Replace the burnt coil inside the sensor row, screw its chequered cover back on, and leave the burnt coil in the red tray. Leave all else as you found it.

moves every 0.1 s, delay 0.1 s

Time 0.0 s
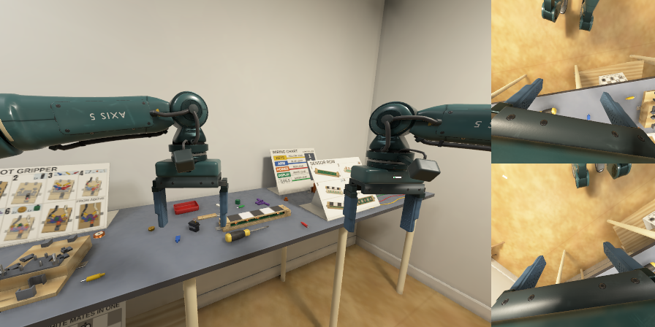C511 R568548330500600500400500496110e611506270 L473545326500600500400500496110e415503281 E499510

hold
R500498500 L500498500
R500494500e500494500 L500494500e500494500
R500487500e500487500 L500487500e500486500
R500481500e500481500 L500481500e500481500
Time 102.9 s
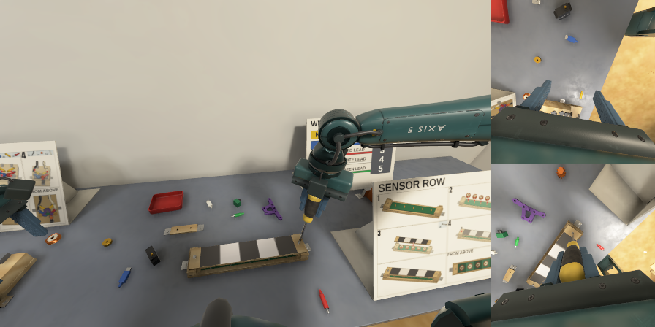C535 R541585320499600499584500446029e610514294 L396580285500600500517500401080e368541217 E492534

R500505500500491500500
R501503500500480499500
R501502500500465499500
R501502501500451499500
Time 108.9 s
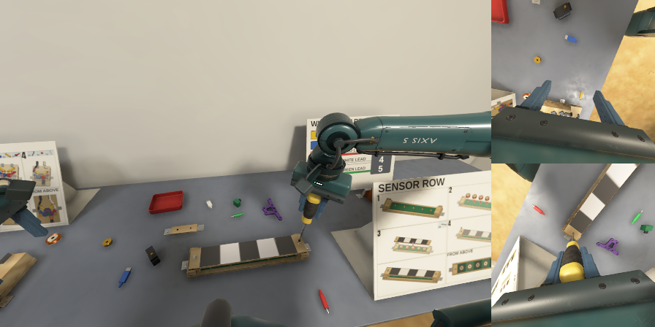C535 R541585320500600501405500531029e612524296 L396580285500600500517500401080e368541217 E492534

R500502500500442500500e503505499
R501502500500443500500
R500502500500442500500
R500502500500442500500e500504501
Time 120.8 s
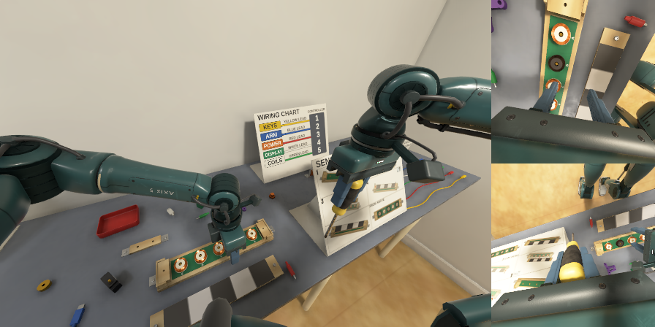C535 R553566312499600501408500461029e622523283 L490613315500600499545499411056e421537297 E492534

L506497528
L503499514
L501500505
hold
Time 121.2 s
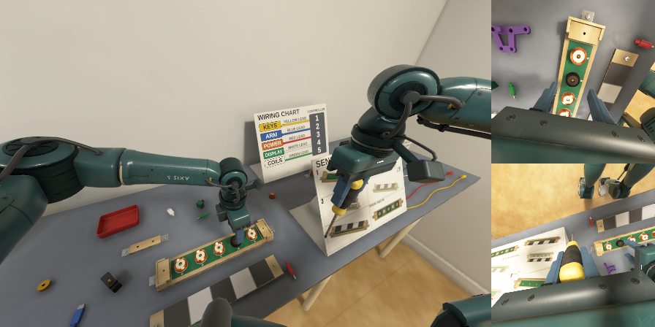C535 R553566312499600501408499461029e622523283 L492612322500600499545499410056e424538298 E492534

hold
L500511500
L500521500
L500525500
L500522500
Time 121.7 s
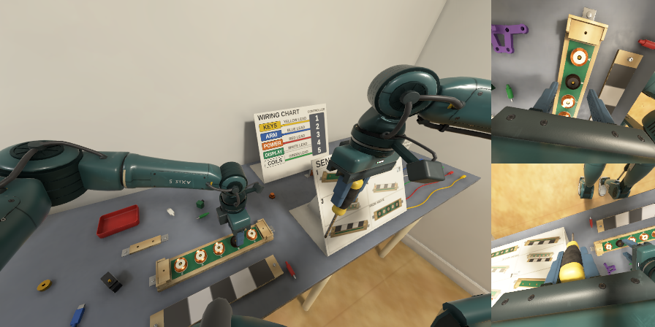C535 R553566312499600501408499461029e622523283 L492618323500600500545500411056e425542298 E492534

L500520500
L500516500
L500510500
hold
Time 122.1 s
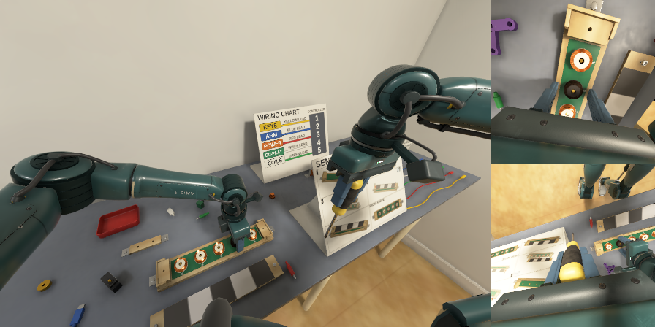C535 R553566312499600501408499461029e622523283 L492625323500600500545500411056e426545299 E492534

L500500500
L500499500500500500460
L500499500500500500460
L500500500500500500460
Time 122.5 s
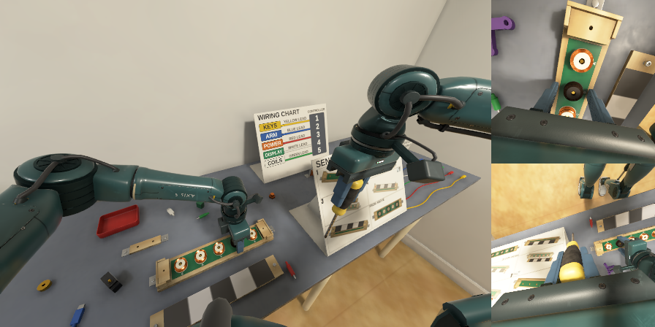C535 R553566312499600501408499461029e622523283 L492626323500600500545500411051e426545299 E492534

L500500500500500500460
L500500500500499500490
L500500500500500500490
L500500500500500500490
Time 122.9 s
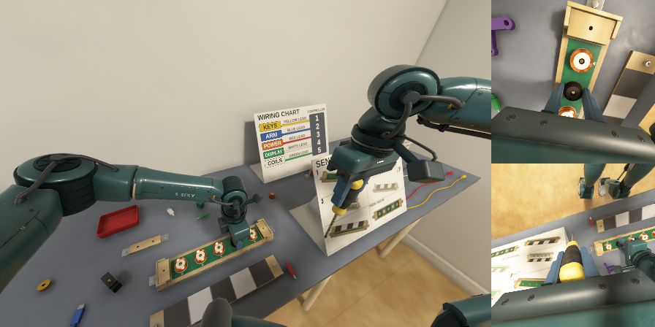C535 R553566312499600501408499461029e622523283 L492626323500600500545500411035e426545299 E492534

hold
hold
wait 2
L500488500e499490501
Re499499500 L499476500e497482499
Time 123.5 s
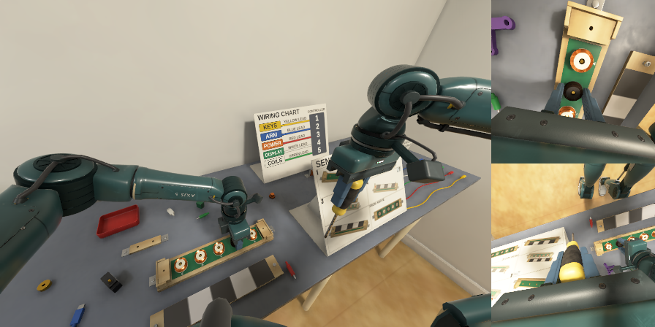C535 R553566312499600501408499461029e622523283 L492625323500600500545500411035e426544299 E492534

L496469501
L490470502
L475477505
L459488508500499500500
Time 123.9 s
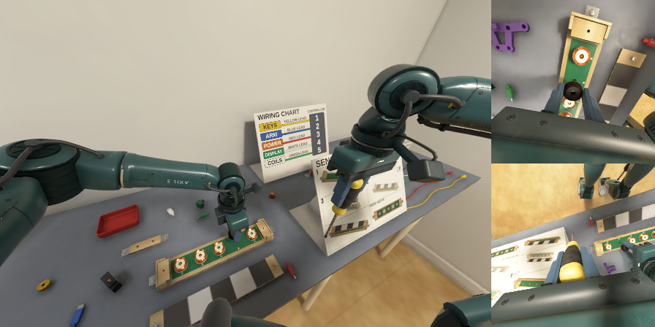C535 R553566312499600501408499461029e621522283 L490614323500600500545500411035e423538298 E492534

L447497510
L441501511500499501500
L440502511500498501500
L440502511
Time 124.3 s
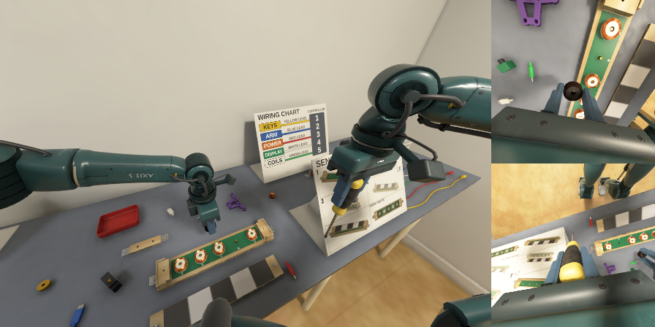C535 R553566312499600501408499461029e622522283 L466611327500600500546500411035e403536288 E492534

L439502512
L439503512500499500500e471499476
L440503511499498501500
L440502511
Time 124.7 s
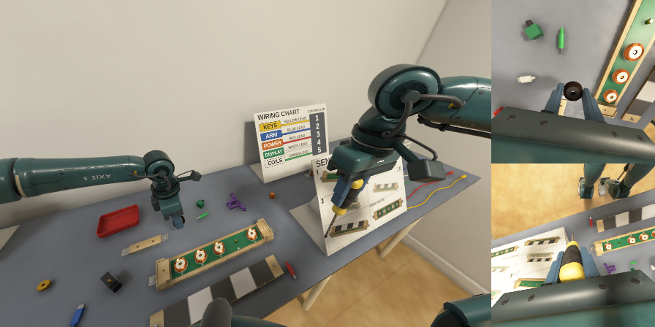C535 R553566312499600501408499461029e622522283 L444612330501600500548500412035e392536280 E492534

L439502511500499500500
L439502511500499500500
L440502511500498501500
L441502511
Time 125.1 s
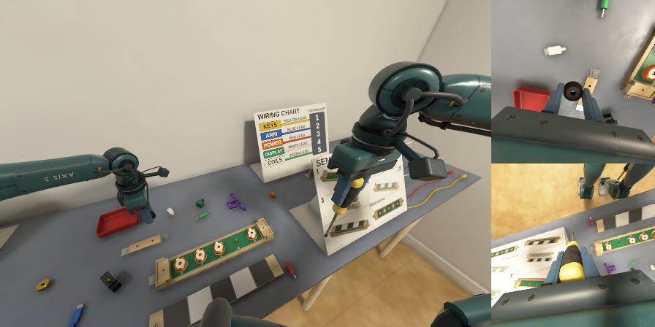C535 R553565312499600501408499461029e622522283 L418612334501600500549499413035e384538271 E492534

L442502511
L446501510501499500500e496503496
L458501508e499501500
L471501506500499501500
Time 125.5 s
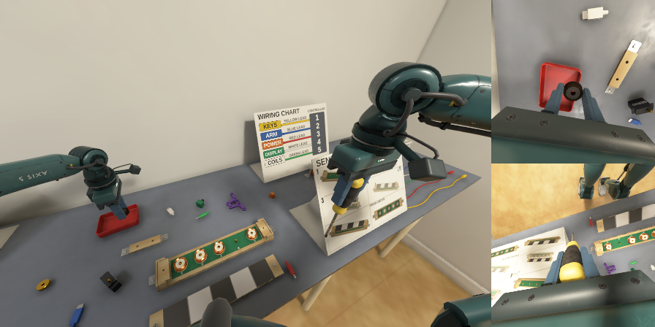C535 R553566312499600501408500461029e622522283 L391614338501600500551499414035e381540267 E492534

L486501503
L496500501
hold
hold
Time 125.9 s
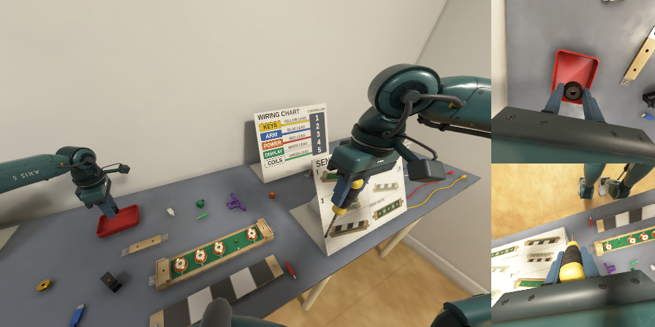C535 R553566312499600501408499461029e622522283 L385614339500600500552500414035e381541267 E492534

L500510501
L501521503
L501528503
L501526502
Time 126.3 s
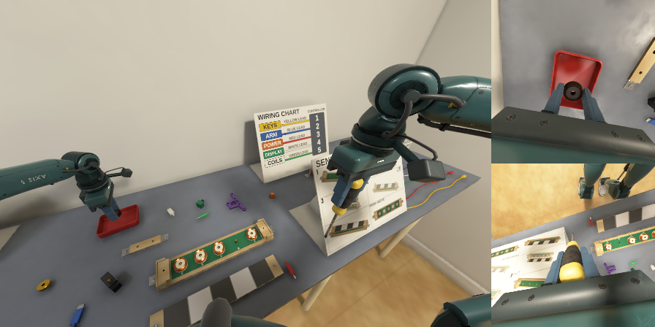C535 R553566312499600501408499461029e622522283 L386621340500600499552500414035e383544269 E492534

L500520500
L500514500
L500507500
hold
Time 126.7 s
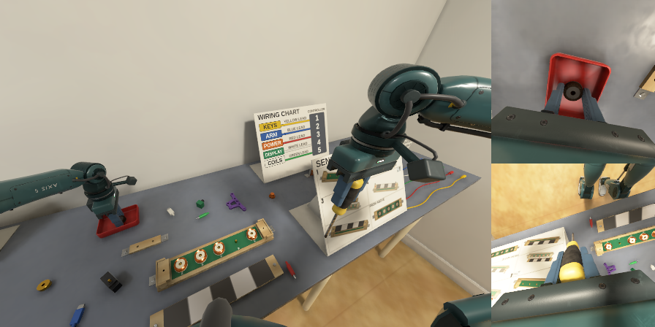C535 R553566312499600501408499461029e622522283 L385628340500600500552500414035e384547270 E492534

hold
L500500500500500500515
hold
hold
hold
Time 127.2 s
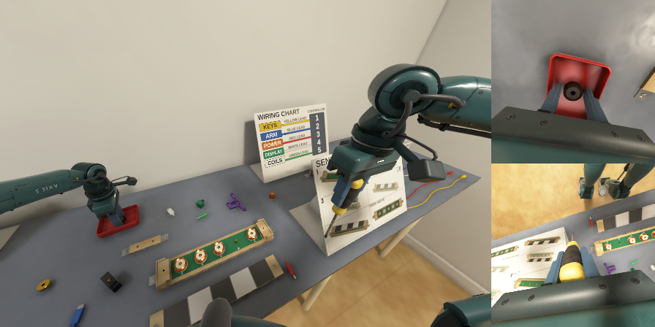C535 R553566312499600501408499461029e622522283 L385628340500600500552500414050e384547270 E492534

L500498500
L500487500
L499473499500500500506
L494465495500498500500
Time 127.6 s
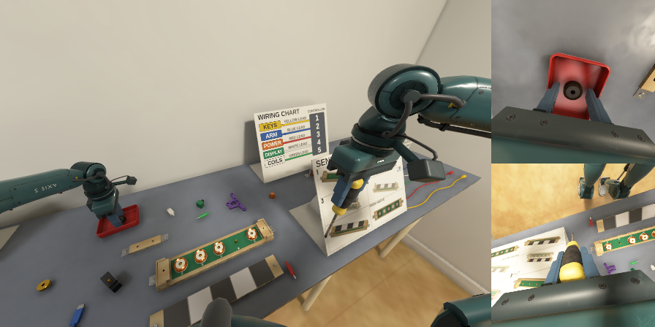C535 R553566312499600501408499461029e622522283 L386624340500600500552500414050e383545269 E492534

L486466488500496500500
L473477475500492500500
L461490463500488500500
L454497457500486499500
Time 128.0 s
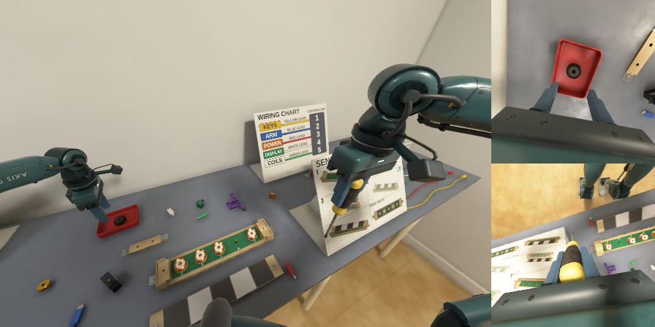C535 R553566312499600501408499461029e621522283 L380613334500600500557500418056e378541262 E492534

L453499456500485499500e482499458
L454498456500485500500e486497459
L454498456499486501500
L454498456499486500500
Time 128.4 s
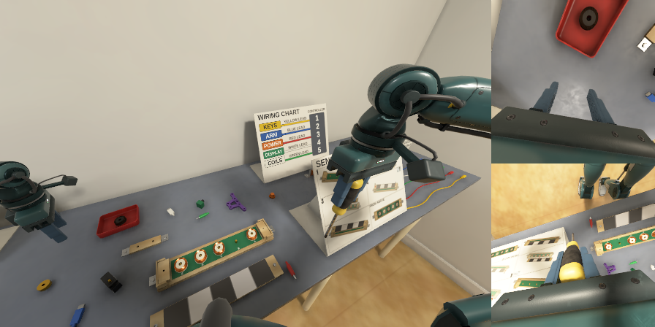C535 R553566312499600501408499461029e622522283 L361612315500600501573500432056e371540243 E492534

L453498456500485500500
L453498456500485500500
L454498457499486500500
L456498458499486500500
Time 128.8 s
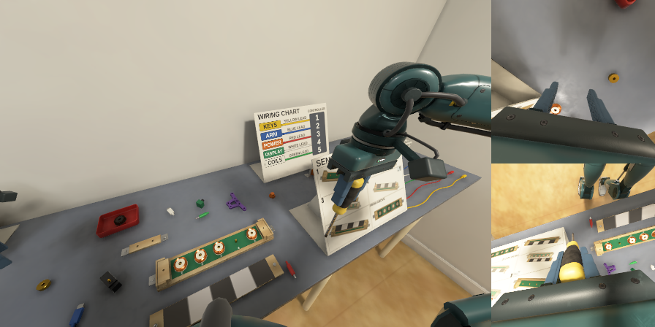C535 R553565312499600501408499461029e622522283 L339610294501600500587500451056e368542225 E492534

L459499460500487501500
L467499469500490501500
L477499479500493500500
L488499490
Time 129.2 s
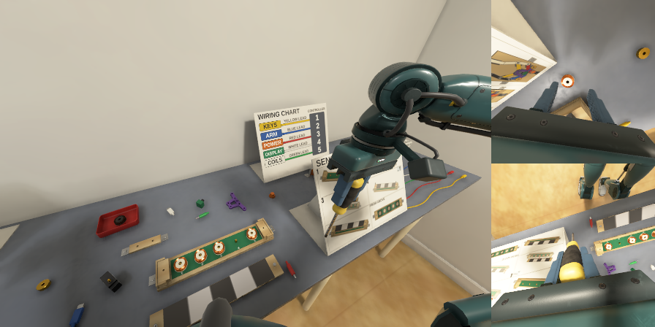C535 R553565312499600501408499461029e622522283 L324610279500600500594500467056e368543219 E492534

L496500496
L500500500499500501500
hold
hold
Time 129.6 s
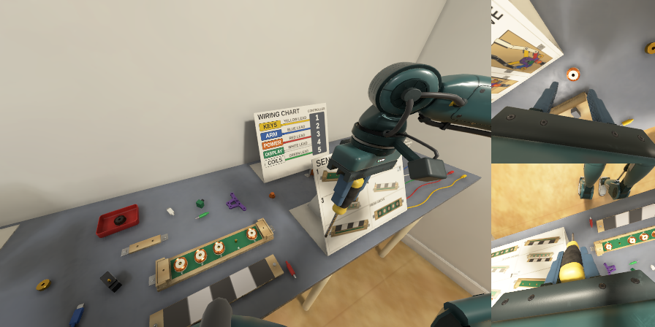C535 R553565312499600501408499461029e621522283 L322610277500600500595500469056e368543219 E492534

L501515502
L501529503
L500535504
L500533504
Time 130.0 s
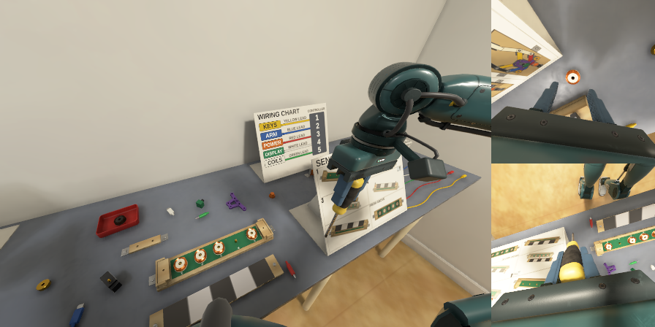C535 R553565312499600501408499461029e621522283 L323618277500600499595500469056e368544222 E492534

L501528502
L501521500e500501509
L500512500e500499506
hold
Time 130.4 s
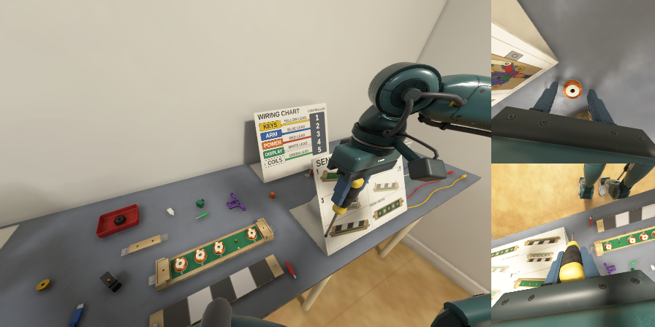C535 R553566312499600501408499461029e622522283 L323628278500600499595500469056e368545226 E492534

hold
L500499500500500500460
L500500500500500500460
L500500500500500500460
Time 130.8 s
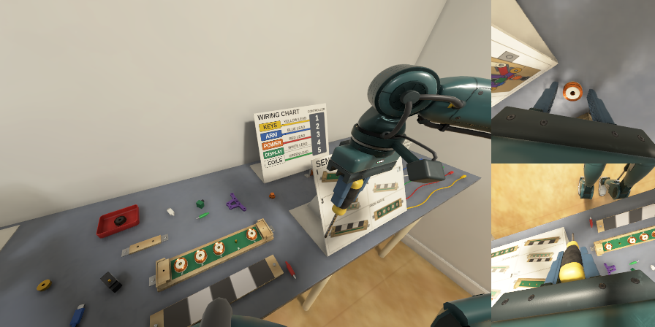C535 R553566312499600501408499461029e622522283 L323629278500600500595500469049e368545227 E492534

L500500500500500500460
L500500500500500500465
hold
hold
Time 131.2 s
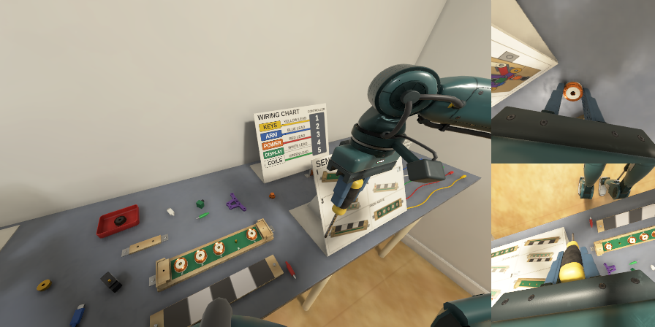C535 R553566312499600501408499461029e622522283 L323629278500600500595500469034e368546227 E492534

hold
L500486500
L502470501
L510457502501501500500
L522455505500503500500
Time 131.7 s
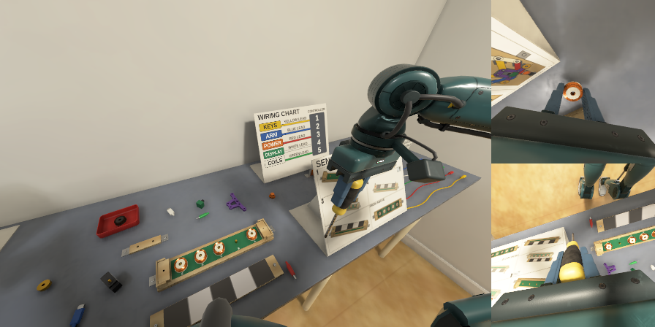C535 R553566312499600501408499461029e622522283 L324619279500600500595500468034e368544221 E492534

L539469509500505499500
L554488513499507499500
L562498515499508500500
L565500515500509499500
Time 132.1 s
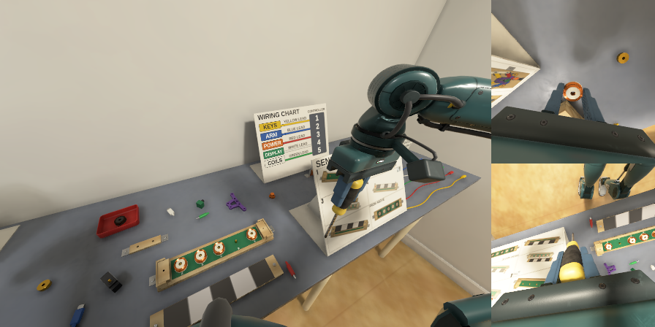C535 R553566312499600501408499461029e622522283 L341611283499600500592500461034e369544215 E492534

L565500514500508499500
L564500514500508499500
L564500515500509499500
L564500516500509499500
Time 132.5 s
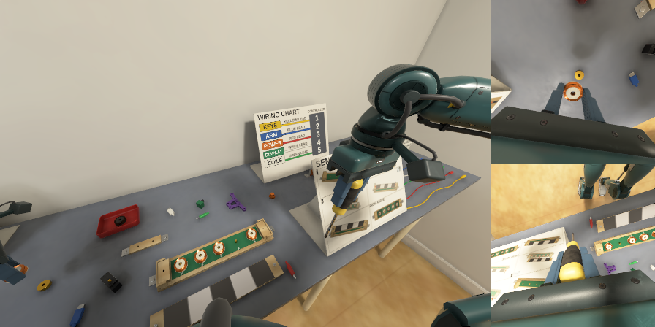C535 R553566312499600501408500461029e622522283 L368610290499600500586501450034e368544216 E492534

Re500500500 L564500515500508499500e500493528
L564500515500508499500
L564499515500508499500
L564500514500508499500
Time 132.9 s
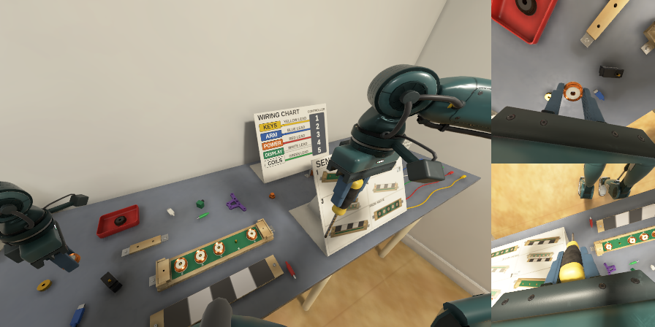C535 R553566312499600501408500461029e622522283 L398610298499600500579500438034e368541232 E492534

L564499514500508499500
L564499514500509499500e515491551
L564499514500509499500e521490554
L563499514501508499500e527493554
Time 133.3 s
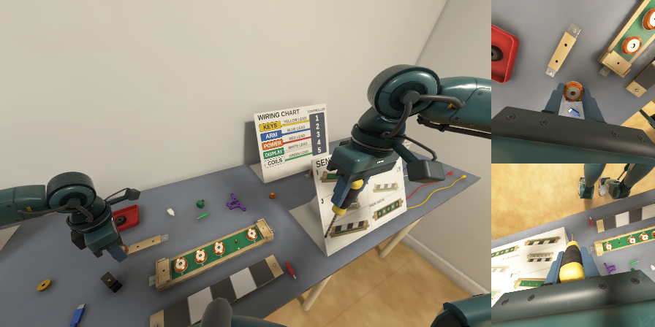C535 R553566312499600501408500461029e622522283 L425610305500600500570500429034e374538253 E492534

L563500514500508499500e531496553
L563499515500508499500e537497552
L563499515500509500500e541498549
L563499514501509500500e546499545
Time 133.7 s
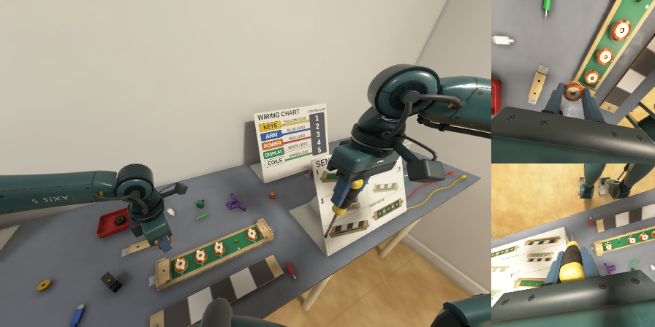C535 R553566312499600501408500461029e622522283 L451609312499600499561500421034e389536276 E492534

L563499514501508499500
L563499514500508499500
L561499514500508499500
L557499512501508499500
